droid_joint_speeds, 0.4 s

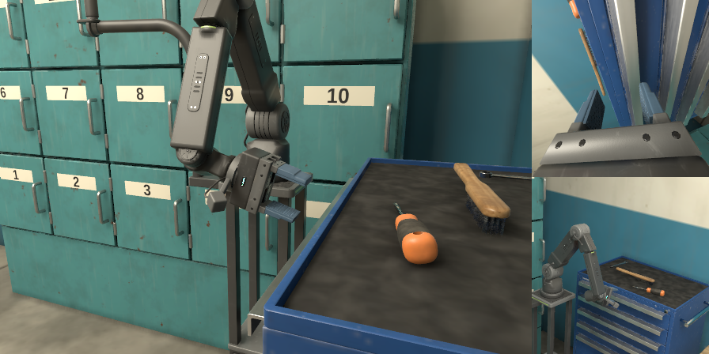R joints 1 31 126 82 75 -66, 295 162 955, 0 96 -29, -1 -29 -96, 56. Camera 880 334 1134, -91 -35 -23, -36 93 0

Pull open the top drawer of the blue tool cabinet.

[-0.14, 0.70, -0.24, 0.38, 0.52, -0.50, 0.40]
